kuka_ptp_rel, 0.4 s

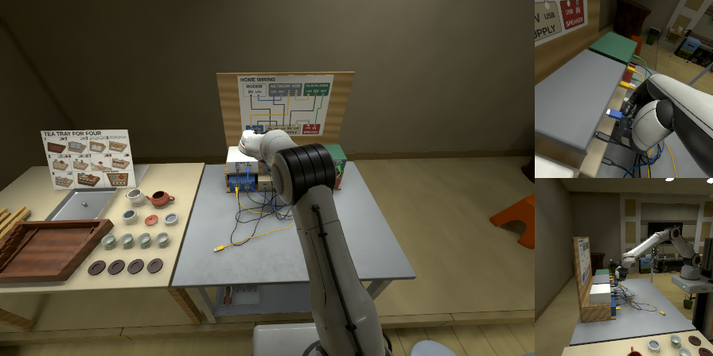R joints -17 43 76 -64 76 113, 780 63 128, 31 4 -95, -2 -100 -4, 0, tips 22 58 155, 26 83 157, 9 62 105, -14 57 94, -30 56 85. Torso joints 520. Base. Head -2 42. Camera 25 154 794, 74 -3 -67, -3 -100 0

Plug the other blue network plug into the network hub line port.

PTP_REL {A1 0.21, A2 1.31, A3 -2.22, A4 0.04, A5 0.69, A6 -1.11}
SET_thumb({thumb_x -0.6, thumb_y 3.5, thumb_z 0.8})
SET_base({forward -0.3, left 0.0, turn_left 0.02})
